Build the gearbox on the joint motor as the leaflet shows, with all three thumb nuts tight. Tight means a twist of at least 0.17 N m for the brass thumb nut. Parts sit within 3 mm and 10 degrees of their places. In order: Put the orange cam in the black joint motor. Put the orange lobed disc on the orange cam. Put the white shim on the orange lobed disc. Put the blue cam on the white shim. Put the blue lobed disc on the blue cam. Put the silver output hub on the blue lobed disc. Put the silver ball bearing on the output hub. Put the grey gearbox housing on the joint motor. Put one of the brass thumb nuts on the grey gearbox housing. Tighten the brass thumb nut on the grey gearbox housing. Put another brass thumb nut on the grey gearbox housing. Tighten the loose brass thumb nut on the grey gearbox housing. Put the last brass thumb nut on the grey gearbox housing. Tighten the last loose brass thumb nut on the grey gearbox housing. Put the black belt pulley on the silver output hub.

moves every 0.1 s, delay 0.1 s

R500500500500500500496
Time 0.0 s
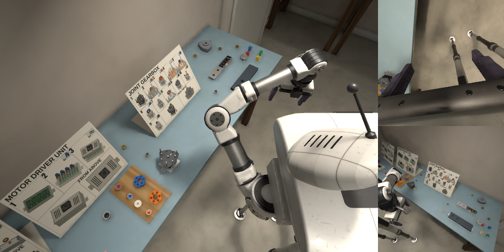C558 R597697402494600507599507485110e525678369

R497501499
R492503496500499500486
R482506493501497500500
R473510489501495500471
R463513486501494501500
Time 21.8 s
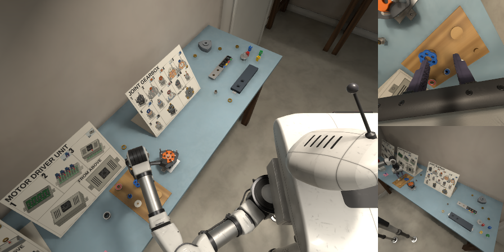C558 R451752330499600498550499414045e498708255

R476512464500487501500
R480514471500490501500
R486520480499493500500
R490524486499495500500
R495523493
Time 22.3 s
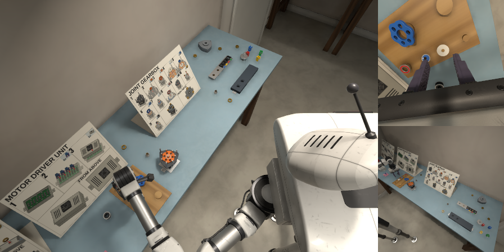C558 R442761316499600498564499423045e501712250

R498517497
R500509500
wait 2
R500500500
R500501500
R500506500501500500500
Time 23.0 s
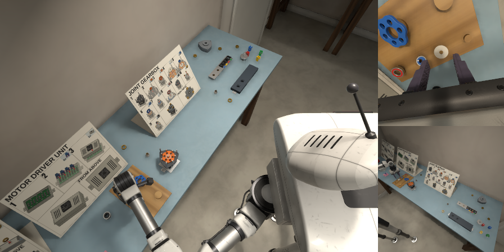C558 R441765315499600498565499424045e501714249

R500513499501500499500
R499519499502500499500
R499522499
R500520499501500499500
R500516500
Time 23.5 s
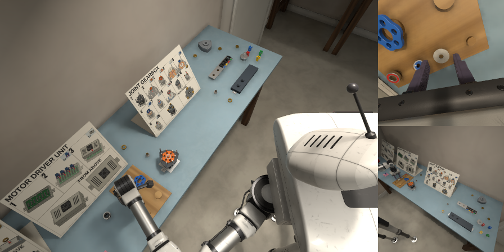C558 R441773315500600500565500424045e501720248

R500509500
hold
hold
R500500500500500500484
hold
hold
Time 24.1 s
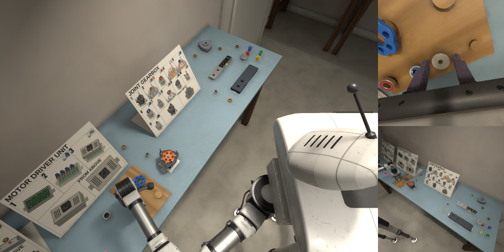C558 R441777315501600500565500424045e501721248

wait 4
R500500500500500500495
hold
hold
R500494500
R500487500
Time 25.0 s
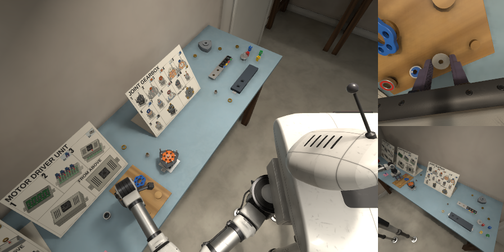C558 R441776315501600500565500424032e501720248

R500476500
R501469501
R503464505500501500500
R505464508
R509466514500503500500
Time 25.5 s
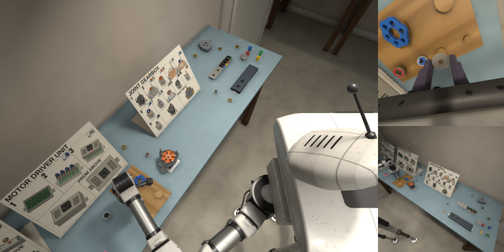C558 R442761317501600500564500423032e501713250

R512470519500504500500
R516476525500506500500
R520480531500507500500
R525486538500509500500
R528489543501510500500
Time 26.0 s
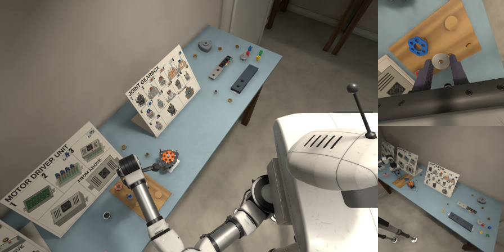C558 R449749328500600500557500418032e499707254

R529492546501510499500
R530492547501510499500
R530492547500511500500
R529493545501511500500
R526495540501509500500
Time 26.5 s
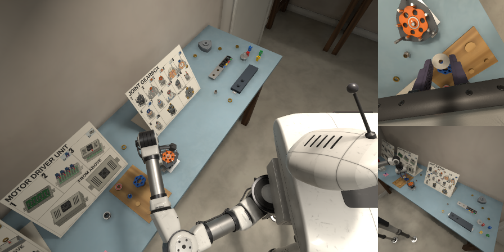C558 R466745354500600500539500408032e491702269

R522498534501507500500
R517506527500506500500
R513516520500505500500
R507525511
R503528504
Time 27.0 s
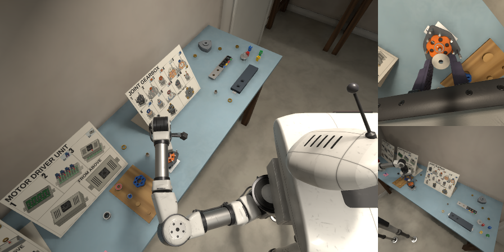C558 R473748366500600501530500404032e488702278

R500524501
R500517500
R500508500
hold
hold
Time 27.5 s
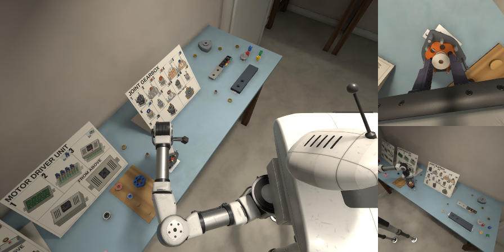C558 R474757367500600501530501405032e486707278

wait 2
R499505499
R499510499
R500513499
R500511500
R500507500
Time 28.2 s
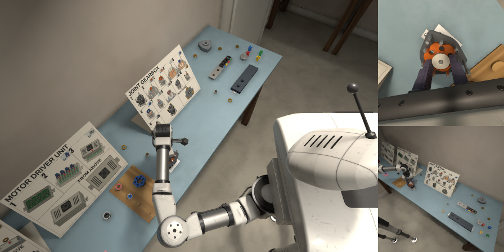C558 R474761367500600501530501405032e486709277

hold
R500501500
hold
R500501500500500500514
R500501500501500500508
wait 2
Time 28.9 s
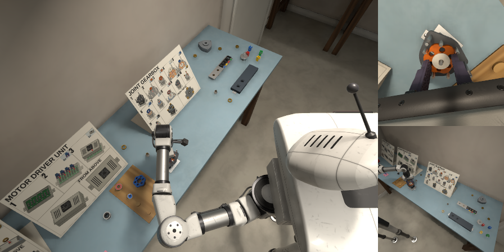C558 R474761366500600501530501405040e486709277

hold
R500501501500500500500
hold
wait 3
R500495500
R500487500
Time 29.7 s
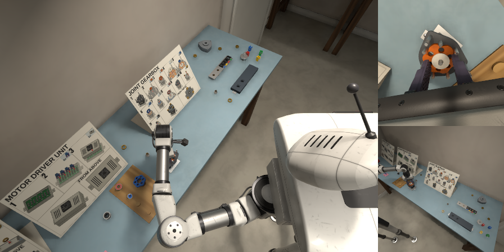C558 R474761366500600501530501405040e486709277

R500476501
R500468500
R497466497500501501500
R494470492501503502500
R488479483501505505500
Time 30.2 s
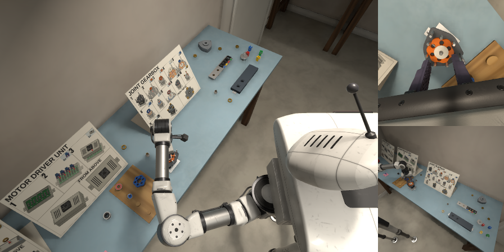C558 R473750366500600501529501404040e487703278

R482489475501507507503e509501477
R476498466501509510500e512509467
R472504460501511512500
R469506456501512514500
R469506455500513514495
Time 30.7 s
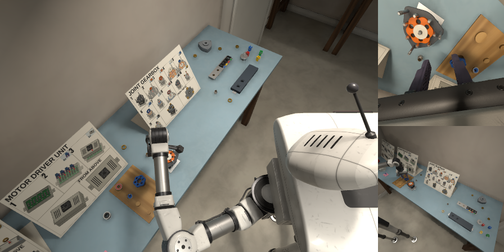C558 R464745352486599504515507401043e493705264

R469507454500513514500
R469507455499513515500
R470509458499512515505
R474511463498511514500
R480513471498509512500
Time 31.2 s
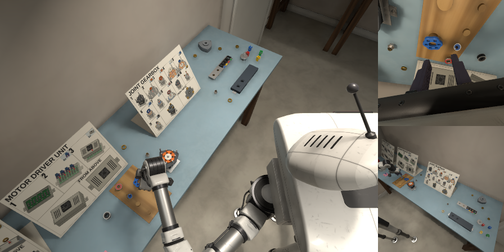C558 R448748330464593510491507401038e506713244

R485515479498508511500
R490521490498506509500
R492526497498505507500
R491529502499503504500
R488527503499502503500
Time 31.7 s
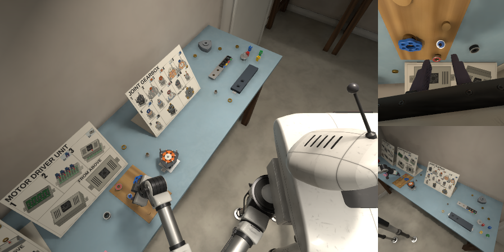C558 R440759321449585513476501403038e514723236

R489522503e495515503
R492515502
R496508501
hold
hold
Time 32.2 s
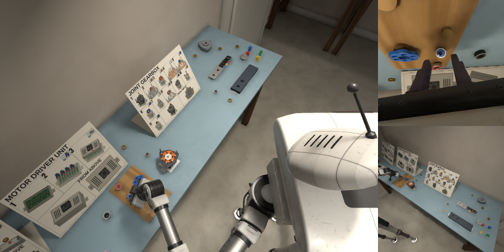C558 R436768322448584513475500403038e512728237

hold
R496505501
R492511502501500501500
R489517503
R488518503
R489516503
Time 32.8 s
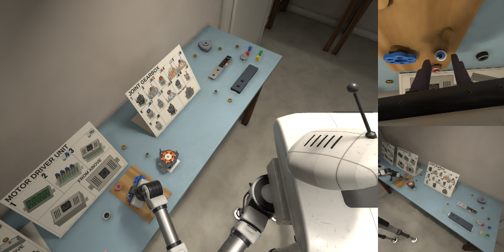C558 R434771323447584514475500403038e511730238

R492513503
R496508501
R498503500
hold
R500499500500499501479
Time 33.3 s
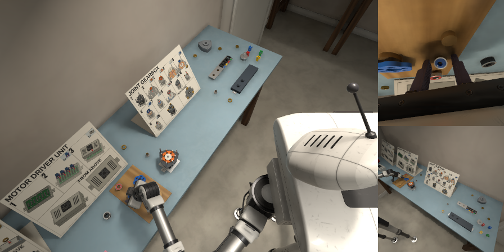C558 R430777323447584514475500403038e510732240

hold
R500500500500500500500
hold
hold
hold
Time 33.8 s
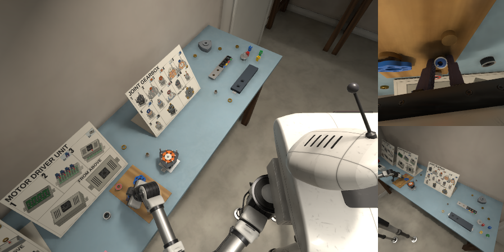C558 R430777324446583514475500403023e510732240

R500500500500500500492
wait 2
R500494500
R500486500
R501475501
R502467502499501500500e497484502
R504462504498502499500
R507463507497503497500
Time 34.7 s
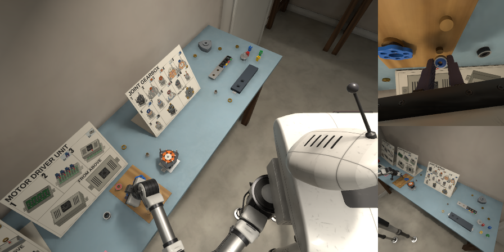C558 R430768324446583514475500403023e509728240

R512466513495506496500
R517470518494508495500
R522475522492511493500
R525481524491513492500
R527487527491514491500
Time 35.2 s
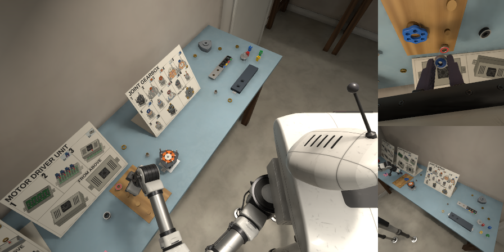C558 R438750332456589511461492408023e503712247

R528492528491515490500
R528494528492515490500
R528495528493515490500e484493525
R529495528493515490500
R529495528493516490500
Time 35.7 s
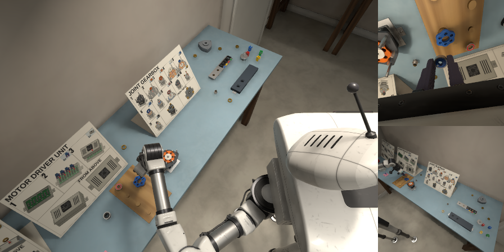C558 R453746346474596507437489423023e495706260

R528495527494516490500
R529495527495516490500
R528496527496516490500
R527498526496515490500
R522505522497513491500
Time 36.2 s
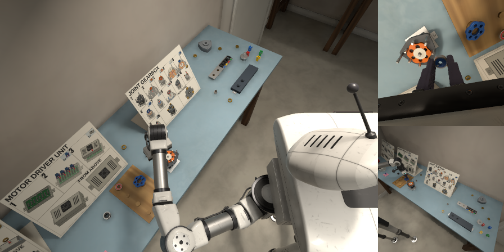C558 R467744360493600503417496445023e489704274

R517514517498510493500
R510523510499506496500
R505528505
R502525502
R501518500
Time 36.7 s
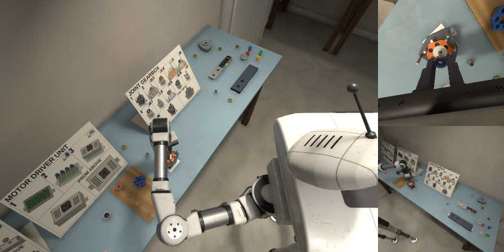C558 R473752366502600500410502456023e486708279

R500509500
hold
R500500500
hold
R500501500
R500505500
